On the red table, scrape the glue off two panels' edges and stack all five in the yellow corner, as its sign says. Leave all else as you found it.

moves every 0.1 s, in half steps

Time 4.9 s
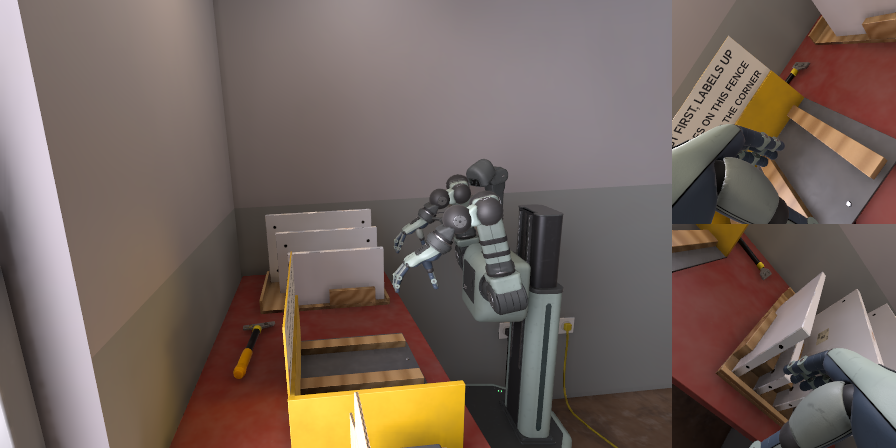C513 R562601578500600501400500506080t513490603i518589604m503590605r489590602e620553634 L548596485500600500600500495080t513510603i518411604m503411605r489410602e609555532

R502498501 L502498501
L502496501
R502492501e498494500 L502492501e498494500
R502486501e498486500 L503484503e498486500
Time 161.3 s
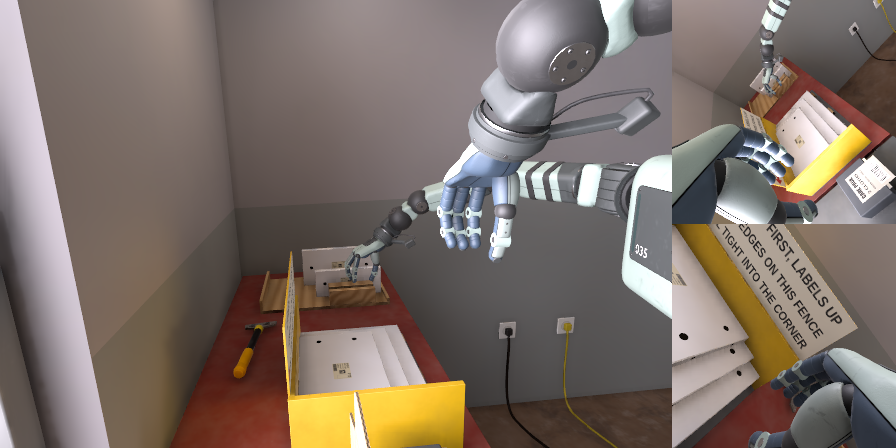C513 R518598512485599494407484468044t511510604i519564607m503568606r490568602e611530506 L537530349500600499519499402036t512485604i518436605m503436605r490436602e599484286

R568464532501462489500i499505498 Le489506499
R568478532504462491500t501500501
R565488529506464490500
R565496529506464490500t501501501i499500500m501500500 Le489508499
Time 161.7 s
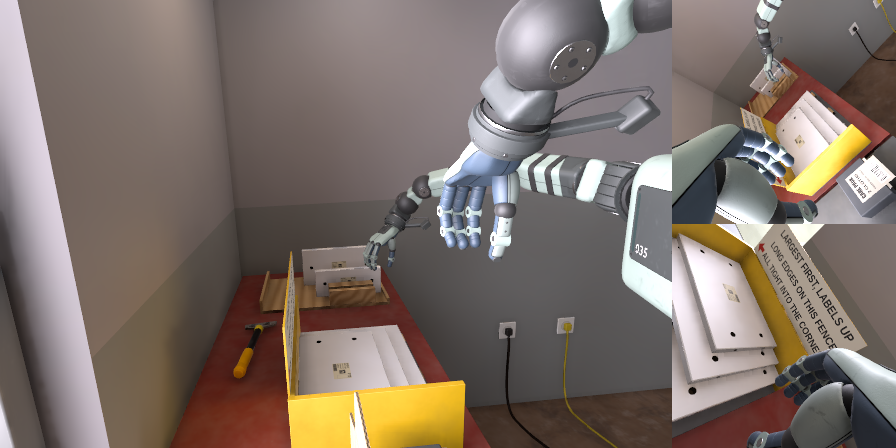C513 R533593519494600494419492443047t512509604i519569605m503569606r490569602e613524507 L537529349500600499519499402036t512485604i518436605m503436605r490436602e598485286

R565496529506462490500m501500499
R566496531506462490500
R565494529506464492500 Le491508498
R567492528506464492500
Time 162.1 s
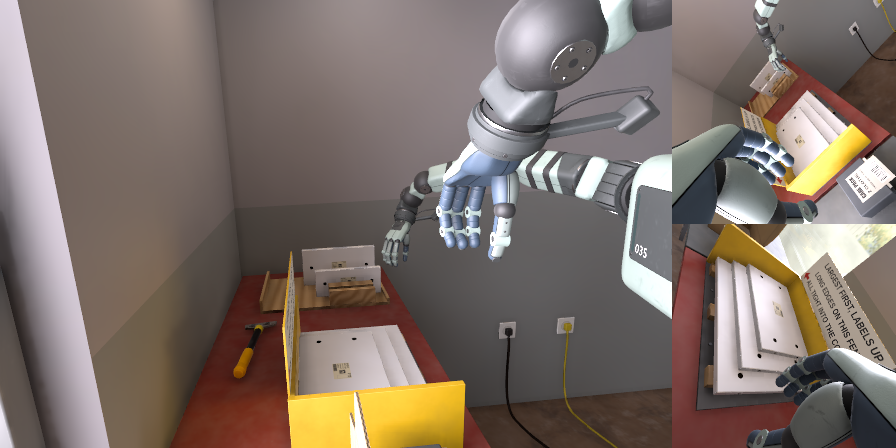C513 R547593526502600498438499422046t512510605i518569606m504569605r490569602e611521506 L537529349500600499519499402036t512485604i518436605m503436605r490436602e596487285

R567490528509464494500
R569488528509464494500 L504498499502502500500e489508499
R569488528509462494500 Le487510497
R567488526511462493500
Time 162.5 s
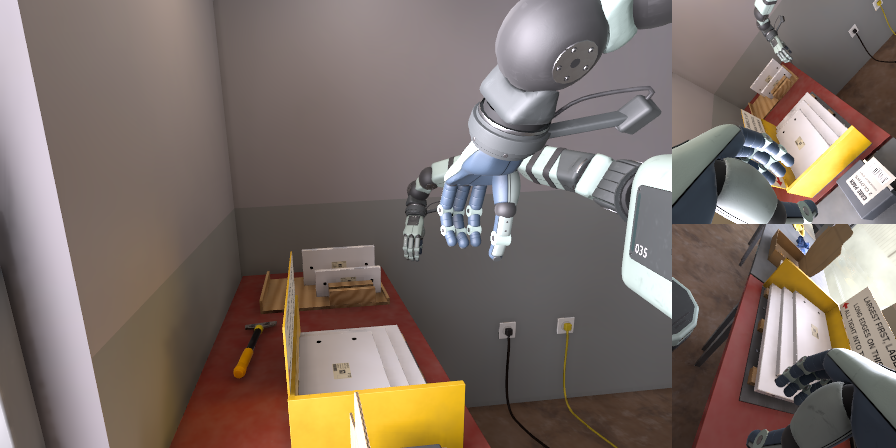C513 R562590533506600505462507408046t512510605i518569606m504569605r490569602e611517505 L537529349500600500519500402036t512485604i518436605m503436605r490436602e595488284

R562488525509466494500
R555488521507472496500 L501498498e490508501
R543492516505478497500 Le490510501
R522496507
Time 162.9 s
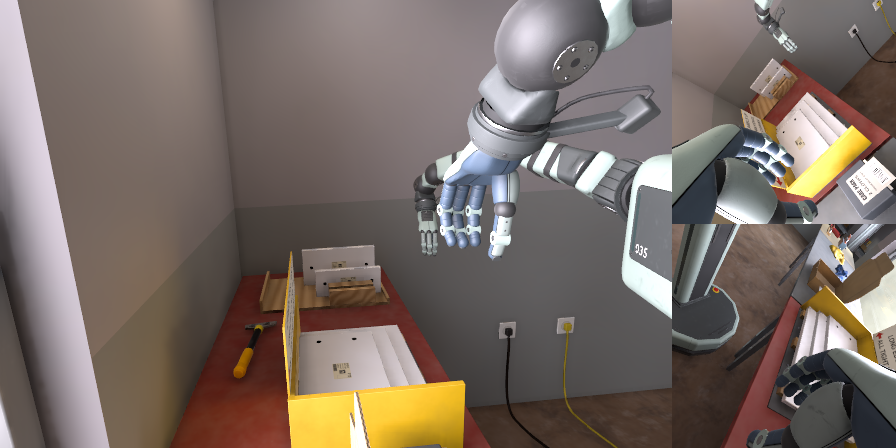C513 R573588538508599511483513402046t512510605i518569606m504569605r490569602e612513504 L537529349500600500519500402036t512485604i518436605m503436605r490436602e594490284

hold
R501498498502500500500
hold
hold
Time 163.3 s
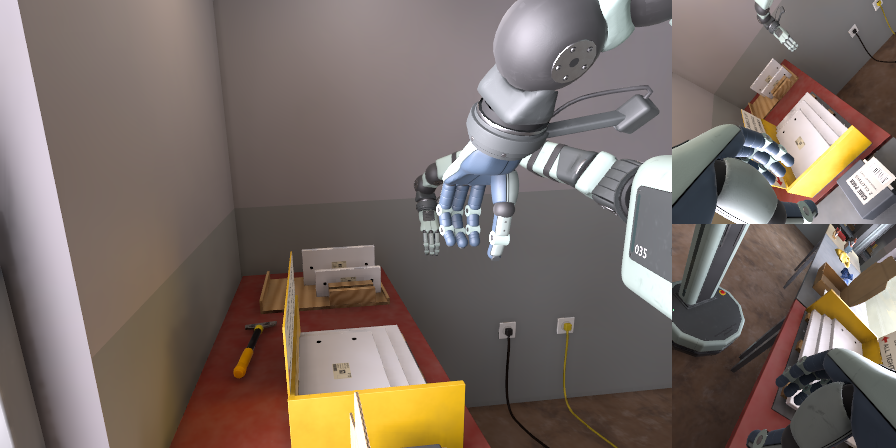C513 R574588539508599512485514402046t512510605i518569606m504569605r490569602e612512504 L537529349500600500519500402036t512485604i518436605m503436605r490436602e594490284

hold
hold
L501500498
R501498496 L501500496
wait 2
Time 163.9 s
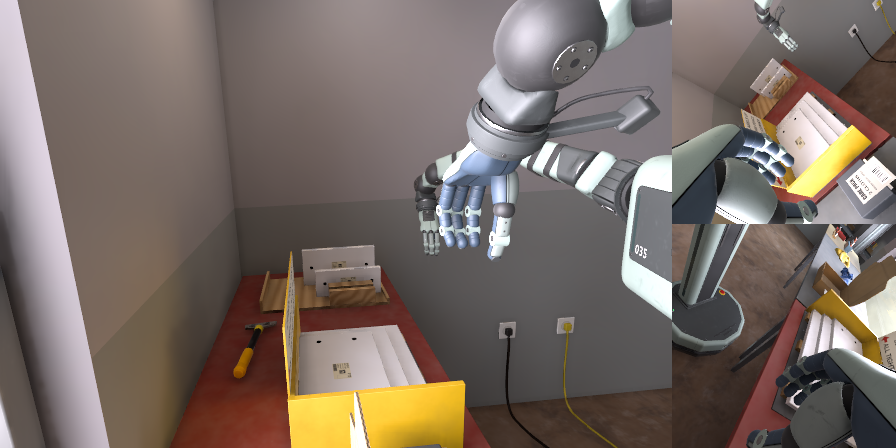C513 R574588539508599512485514402046t512510605i518569606m504569605r490569602e612512504 L537529349500600500519500402036t512485604i518436605m503436605r490436602e594490284

hold
hold
B501495502
B503488506
B505480510
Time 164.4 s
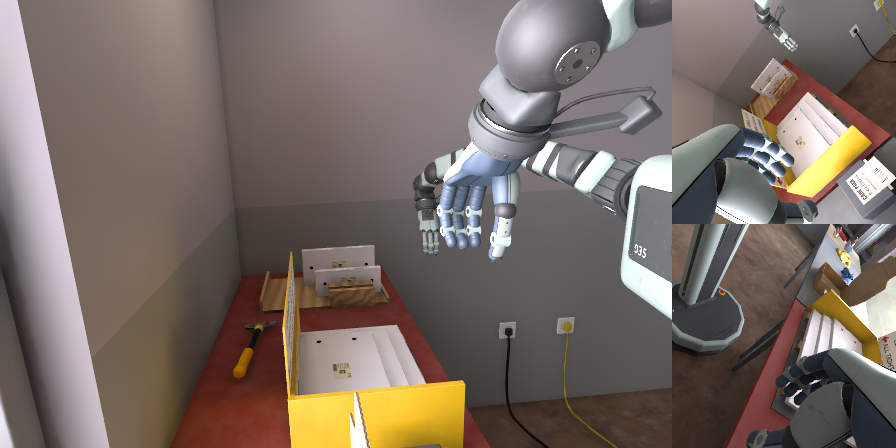C513 R572588539508599513485514402046t512510605i518569606m504569605r490569602e611512506 L537529349500600501519500402036t512485604i518436605m503436605r490436602e594490286

B507473512
L502498510 B509466515
B511460518
B512454521
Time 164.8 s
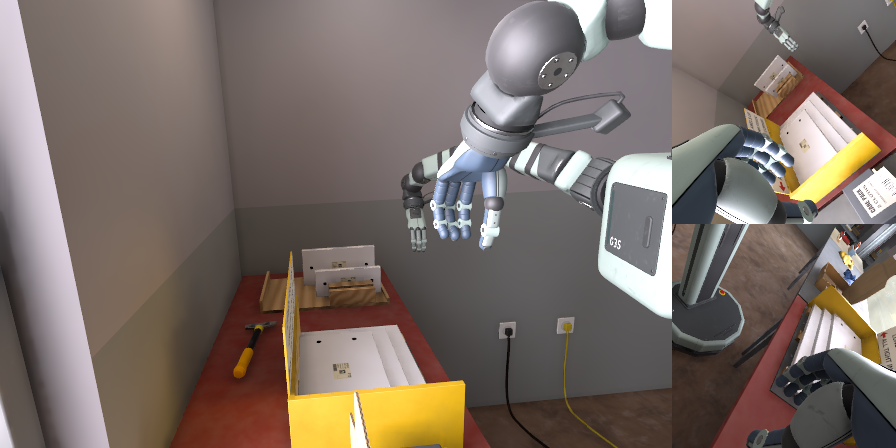C513 R564588551508599513490514401046t512510605i518569606m504569605r490569602e604512518 L538529359500600500524500403036t512485604i518436605m503436605r490436602e598490298

B514449523
B515446525
B516442527
B516440527
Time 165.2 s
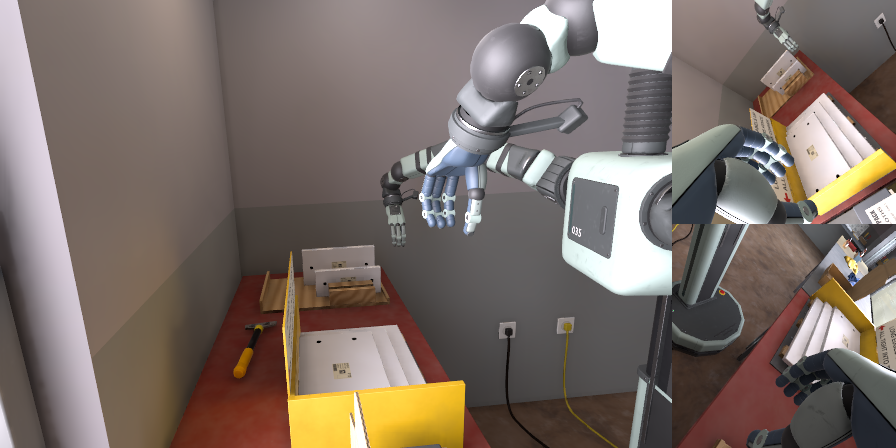C513 R550588568507599513497514401046t512510605i518569606m504569605r490569602e592512539 L538529375500600500531500405036t512485604i518436605m503436605r490436602e602490318

B517438528
B517438529
B517437529
B517439528
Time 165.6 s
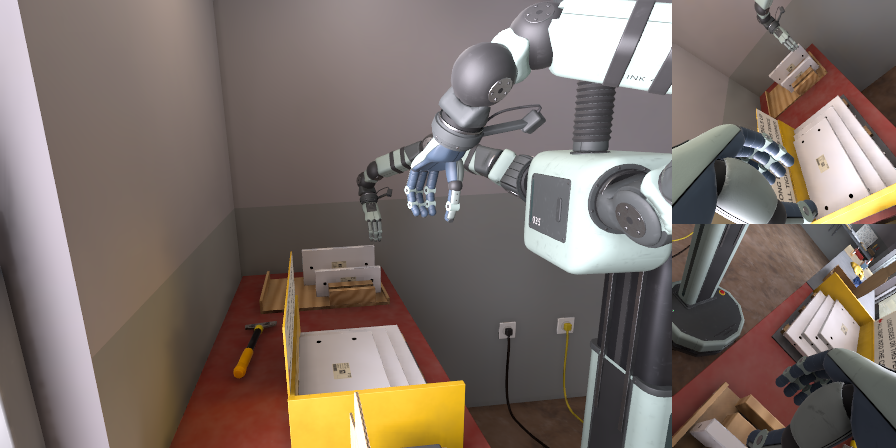C513 R532588587506599514506514401046t512510605i518569606m504569605r490569602e576512561 L537529394500600500539500408036t512485604i518436605m503436605r490436602e606490343

B517441527
B516444526
B514447524
B512452522
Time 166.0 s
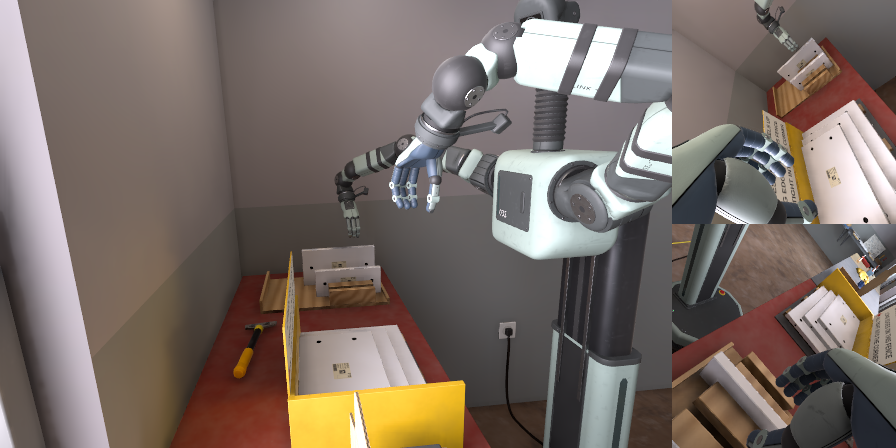C513 R513589603505599514514513402046t512510605i518569606m504569605r490569602e560512580 L534529411500600500547500411036t512485604i518436605m503436605r490436602e607490365

B511458520
B510463517
B508469514
B506476511
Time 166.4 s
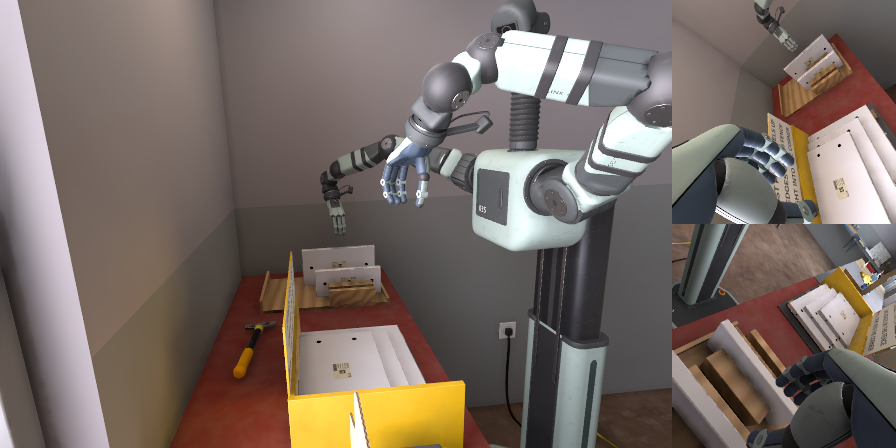C513 R501588612504599514519513403046t512510605i518569606m504569605r490569602e549512592 L531529422500600500551500414036t512485604i518436605m503436605r490436602e607490380

B504484507
B503491504
hold
hold
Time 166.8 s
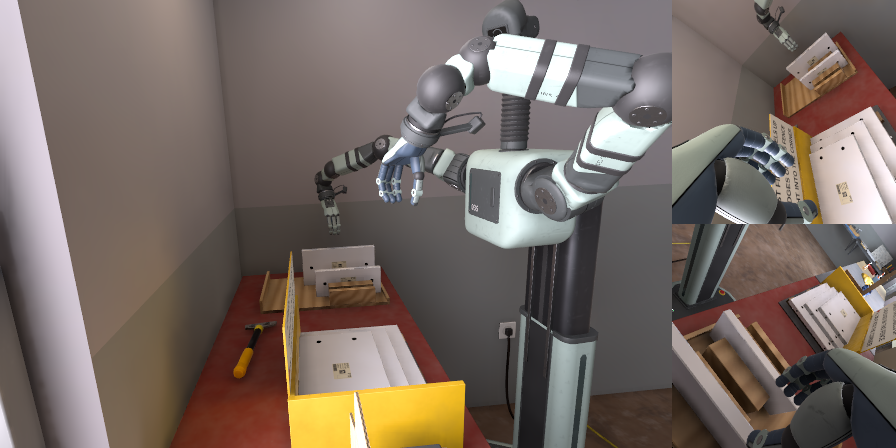C513 R497588615504599514521513403046t512510605i518569606m504569605r490569602e545512596 L530529425500600500552500415036t512485604i518436605m503436605r490436602e607490384

hold
hold
hold
hold
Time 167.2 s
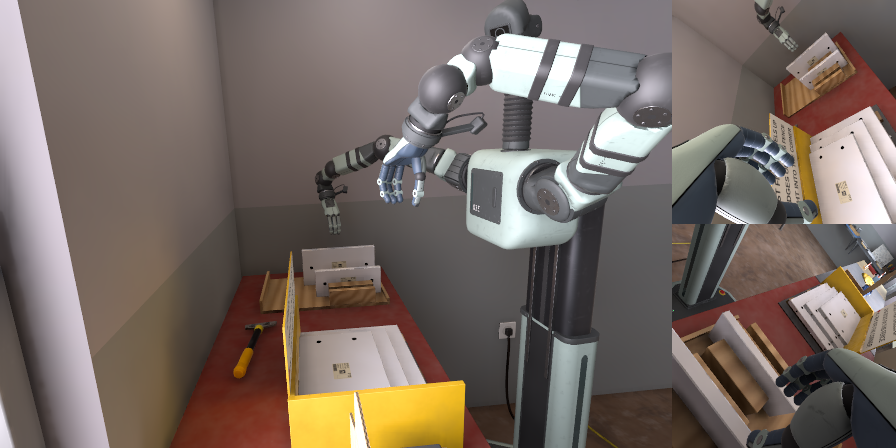C513 R497588614504599515521514403046t512510605i518569606m504569605r490569602e545512595 L531529424500600500552500415036t512485604i518436605m503436605r490436602e607490384

hold
hold
hold
R507522502t501503500i500497500m500497500r500498500
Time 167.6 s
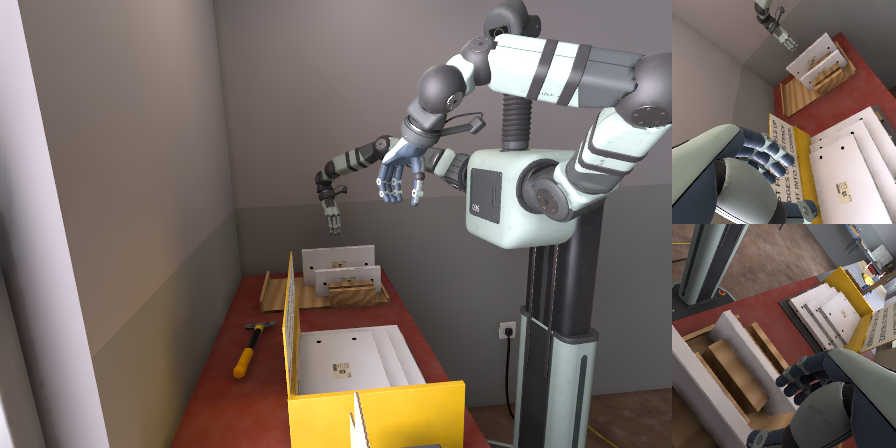C513 R497588614503599515521514403046t512510605i518569606m504569605r490569602e545512596 L531529424500600500552500415036t512485604i518436605m503436605r490436602e607490384

R510550506t501505500m500499500
R512564507500502502500t501516498i500491499m500496500r500498500
R510566508t500501500i500499500m500499500
R507562504m500499500
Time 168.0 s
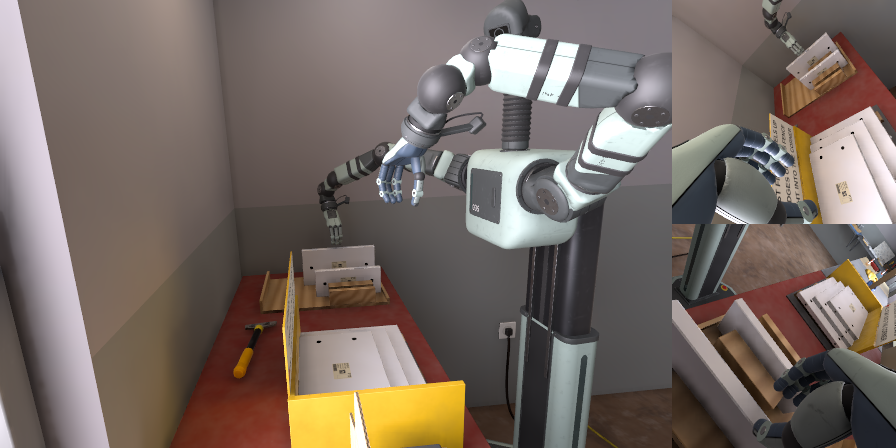C513 R499601616503599515520514403031t513520604i518563605m504566605r490567602e545519598 L531529424500600500552500415036t512485604i518436605m503436605r490436602e607490384

R504556501i500503500
R503548497
R503540497t500498500
R502522500
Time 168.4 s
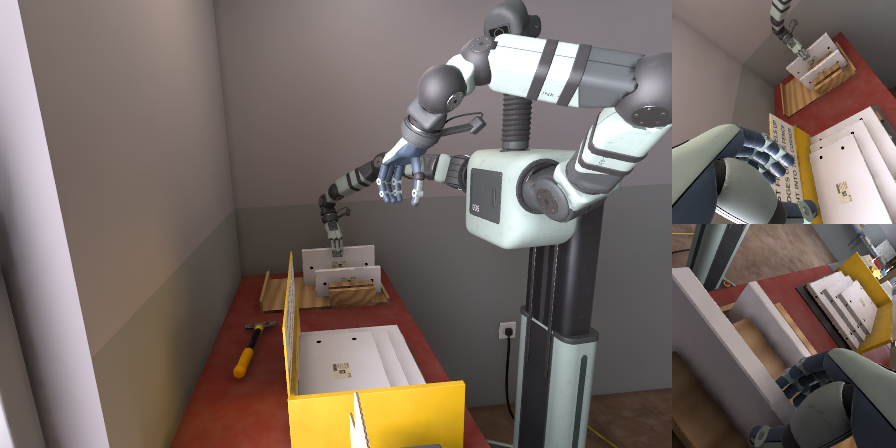C513 R499612616503599515520514403039t512514605i518566605m504566605r490567602e544528598 L531529424500600500552500415036t512485604i518436605m503436605r490436602e607490384

R504508499
hold
hold
hold
hold
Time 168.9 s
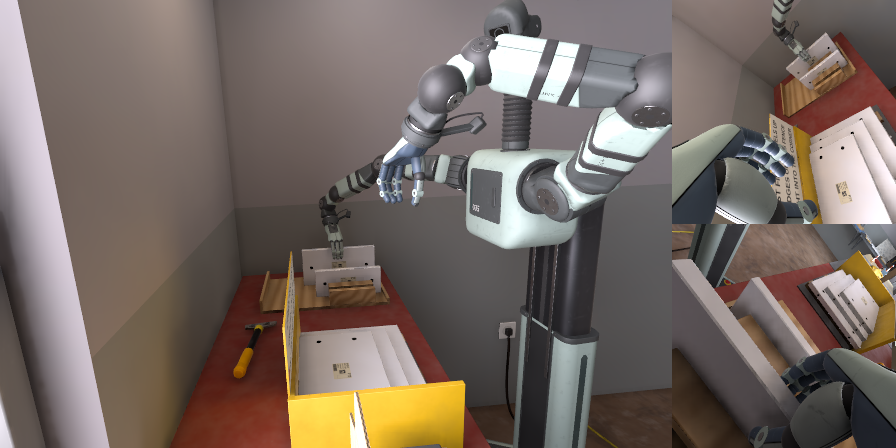C513 R499614616503599515520514403040t512513605i518566605m504566605r490567602e544529598 L531529424500600500552500415036t512485604i518436605m503436605r490436602e607490384

Rt500504500i500497500m500497500r500496500
Rt500505500i500495500m500495500r500495500
Rt500505500r500495500
Rt500505500i500495500m500495500r500495500
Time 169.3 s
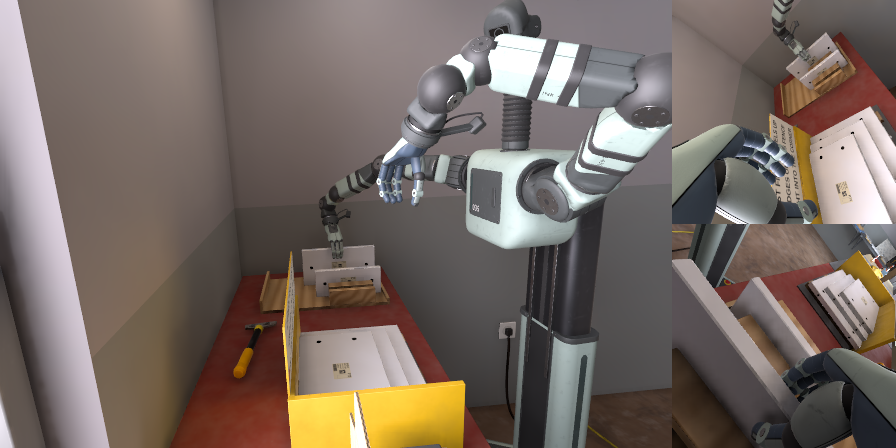C513 R499614616503599515520514403031t513518605i518561605m504561605r490561602e544529598 L531529424500600500552500415036t512485604i518436605m503436605r490436602e607490384

Rt500504500i500495500m500496500r500495500
Rt500504500m500496500r500495500
Rt500505500i500495500m500496500r500495500
Rt500505500i500495500m500496500r500495500
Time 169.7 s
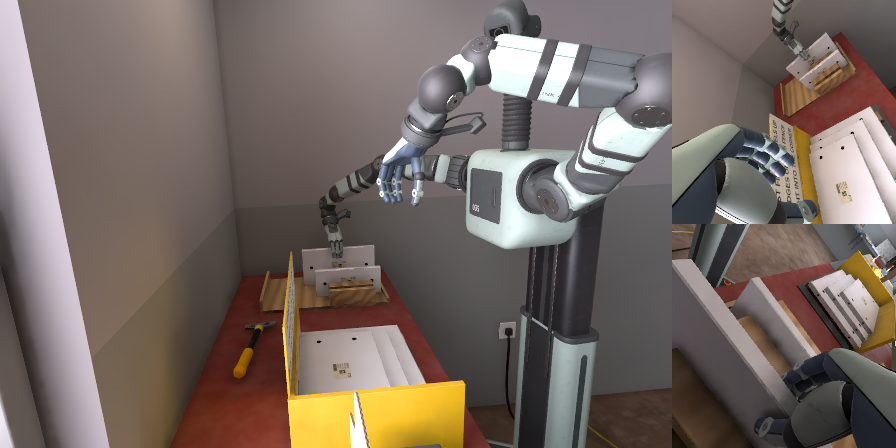C513 R499614616503599515520514403020t513523605i518556605m504556605r490555602e544529598 L531529424500600500552500415036t512485604i518436605m503436605r490436602e607490384

Rt500505500i500495500m500496500r500495500
Rt500499500i500495500m500496500r500494500
Rt500499500i501500500m500496500r500494500
Rm500495500r500494500
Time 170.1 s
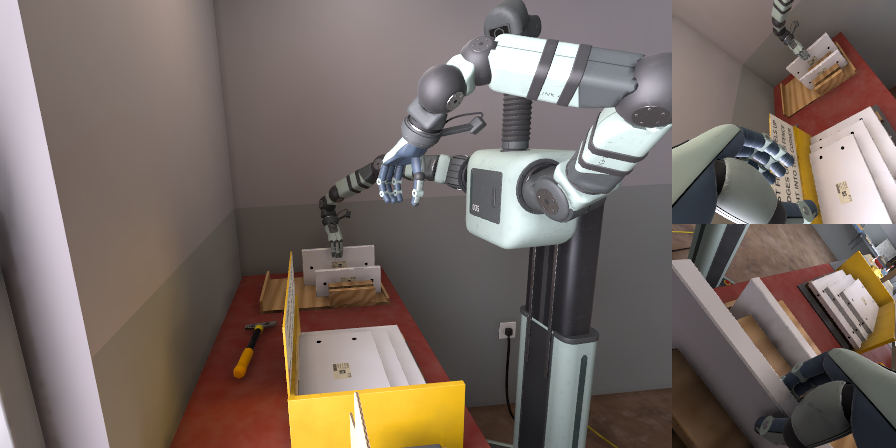C513 R499613616503599515520514403017t513522605i518553606m504551605r490549603e544529598 L531529424500600500552500415036t512485604i518436605m503436605r490436602e607490384

R502498500i500501499m500495500r500494500
Ri499501500m500497500r500500499
Rt501517495i499492498m500498498r500499499
Rt503530489i499485495m500495497r500498499
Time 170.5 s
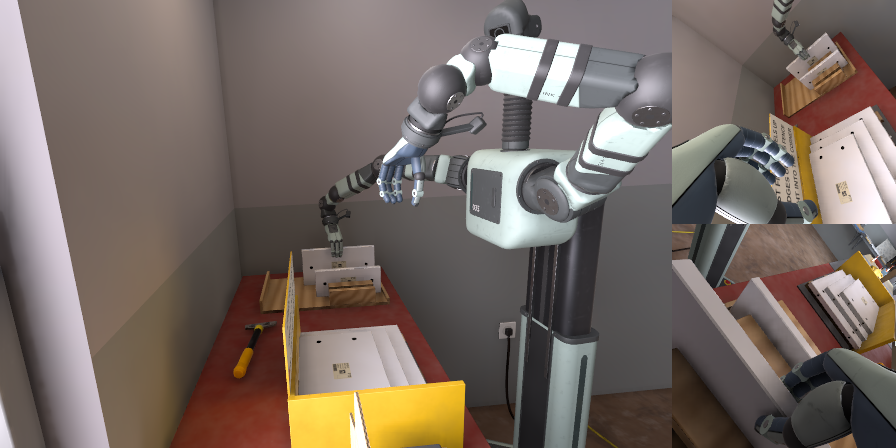C513 R499614616503599515520514403014t513524605i517551605m504550605r489548603e544529598 L531529424500600500552500415036t512485604i518436605m503436605r490436602e607490384

Rt504537482i499480492m500491495r501494498
Rt504534483m500489495r501493497
R504486499t504534483r501492497
R502464500i503481492m501489495
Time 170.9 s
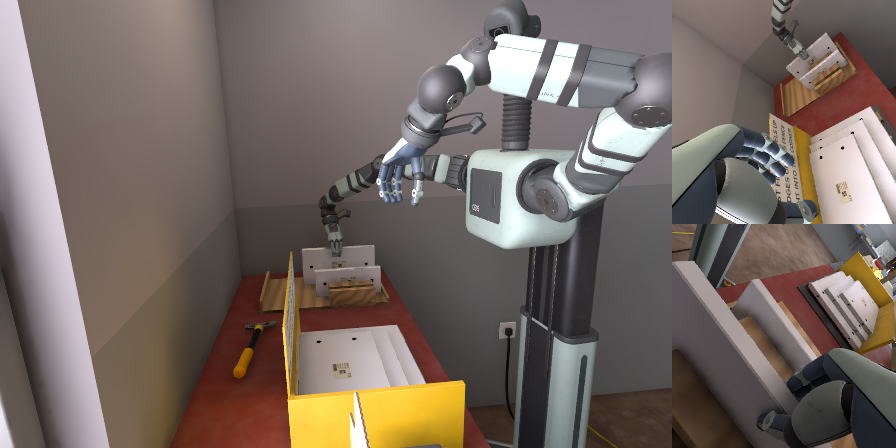C513 R499612616503599515520514403012t513526604i513551605m502550605r489548603e544528598 L530529424500600500552500415036t512485604i518436605m503436605r490436602e607490384

R501436498
R503410497
R505394497
R505390497
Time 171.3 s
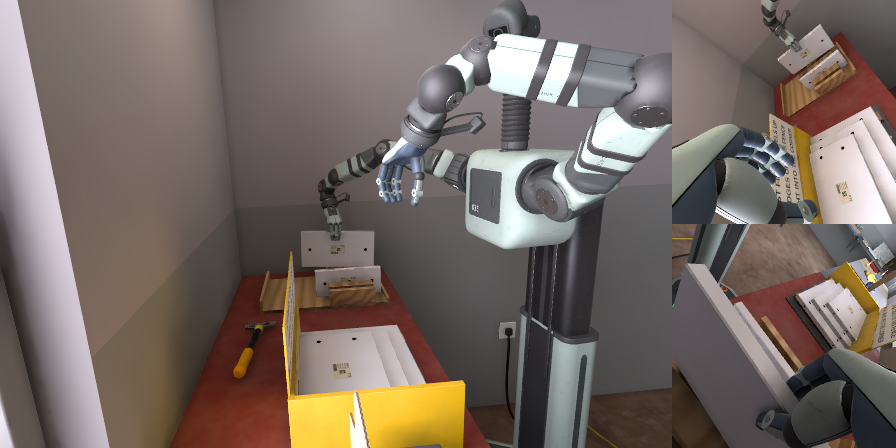C513 R499594616503599515520514403011t515526604i513551605m503549605r490545602e546516598 L531529424500600500552500415036t512485604i518436605m503436605r490436602e607490384

R497404482500506500500t502534482
R487424456500516500500t498533483i504478490r500497499
R476448430498524500500r500499500
R467474409499530502500
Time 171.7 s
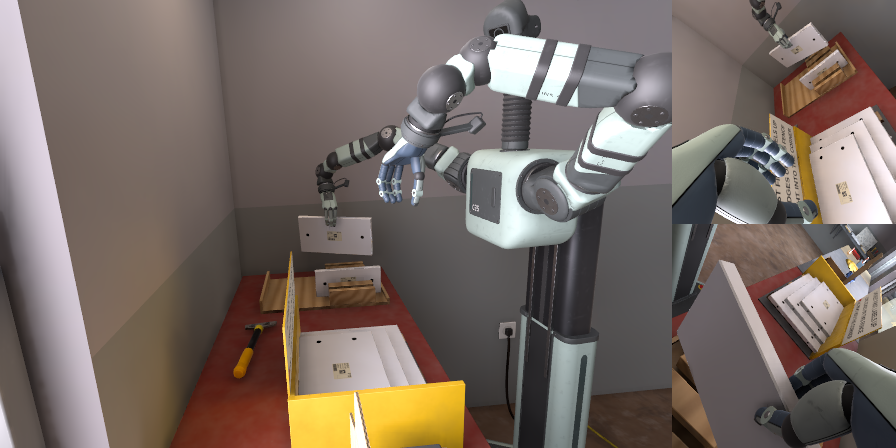C513 R495580606504599513506513401010t517527604i514552605m503548605r489544602e550504596 L530529424500600500552500415036t512485604i518436605m503436605r490436602e607490384

R464490400499536502500t496532483i503477489r501500500
R463494396496538501500
R465494397496536501500t495532483r500499499
R465496397497536503500i500478490r500496498
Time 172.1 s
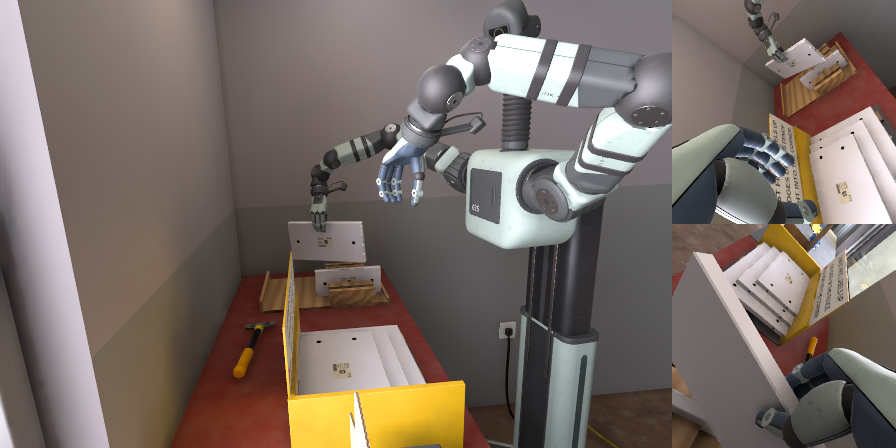C513 R486580583506599510479512403011t514526604i517551605m503549605r490547603e551503597 L530529424500600500552500415036t512485604i518436605m503436605r490436602e607490384

R464494398497536503500i500479490r500493497e489516499
R463494396497538503500i499481491
R464494398499536502500
R464494398497536503500
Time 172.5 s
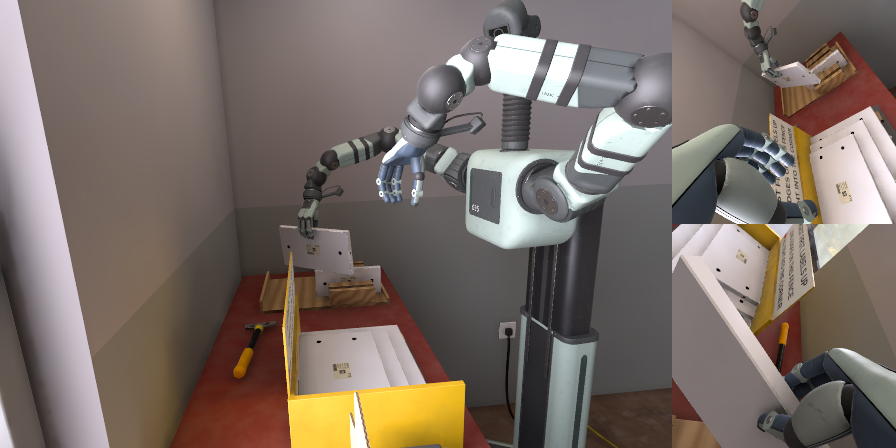C513 R477580561507599507453510412012t512526604i518551605m503549605r488547603e549505596 L530529424500600500552500415036t512485604i518436605m503436605r490436602e607490384

R467494405497534503500
R476496423499528502500
R485496450499518502500
R495494479
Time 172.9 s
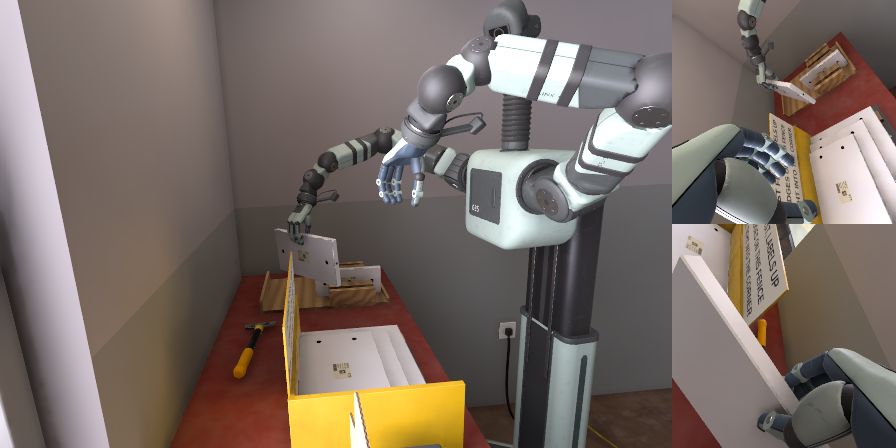C513 R472580547507600505438508422012t512526604i518551605m503549605r488547603e544505591 L530529424500600500552500415036t512485604i518436605m503436605r490436602e607490384

hold
hold
hold
hold
hold
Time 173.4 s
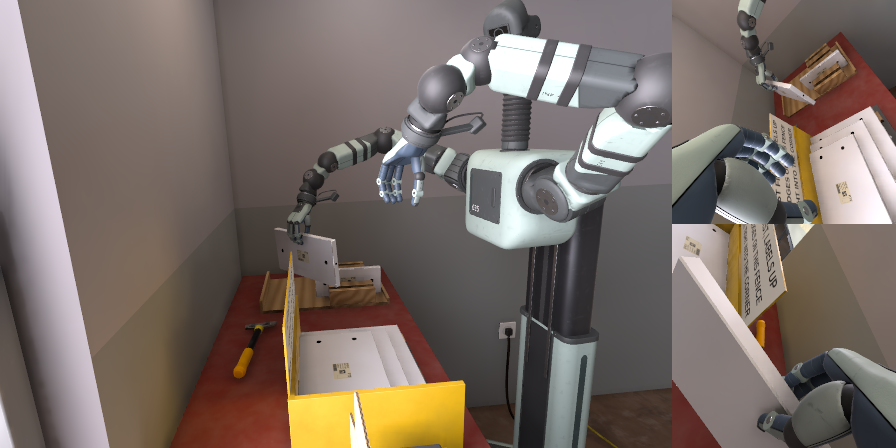C513 R472580547506600505438507422012t512526604i518551605m503549605r488547603e544505590 L531529424500600500552500415036t512485604i518436605m503436605r490436602e607490384

R504496501
hold
hold
hold
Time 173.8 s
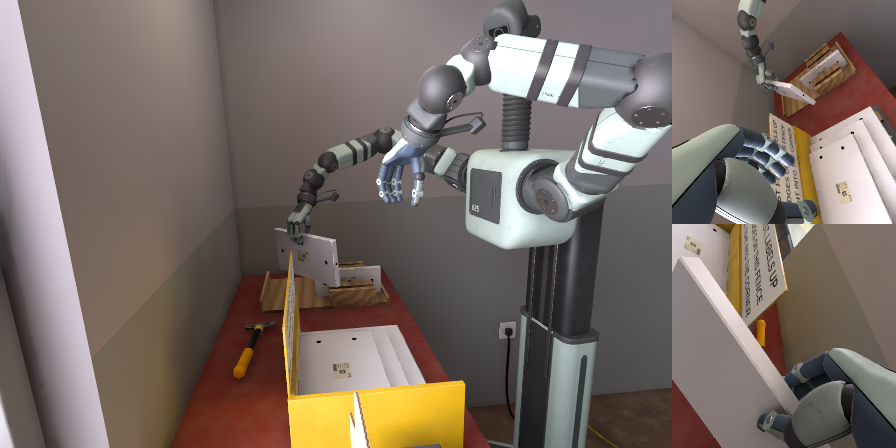C513 R472580547506600505438508422012t512526604i518551605m503549605r488547603e544505590 L530529424500600500552500415036t512485604i518436605m503436605r490436602e607490384

B498503501
B491510503
B482520505
B474531508
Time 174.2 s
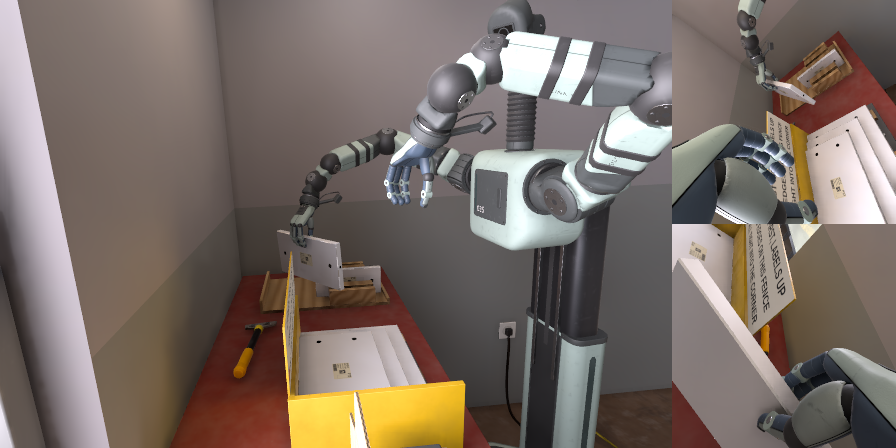C513 R476581542507600504439508421012t512526604i518551605m503549605r488547603e548505586 L536529420501600500553499415036t512485604i518436605m503436605r490436602e612490380

B467539511
B463543513
B461545513
R499498504 B462545512
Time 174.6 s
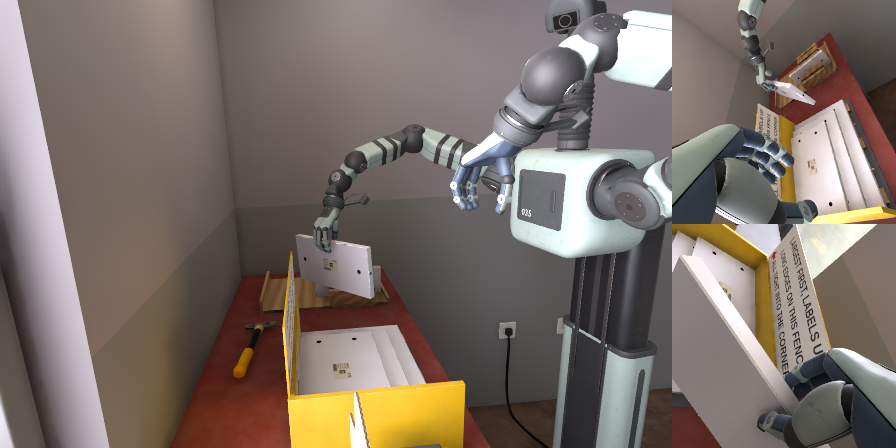C513 R496580518506600505442507419012t512526604i518551605m503549605r488547603e563505568 L561529398500600501557500418036t512485604i518436605m503436605r490436602e635490364

Rt499533484i499481491m501489494r502492496 B464541511
B470534510
B478526508
Ri497483492m501490495 B486516505
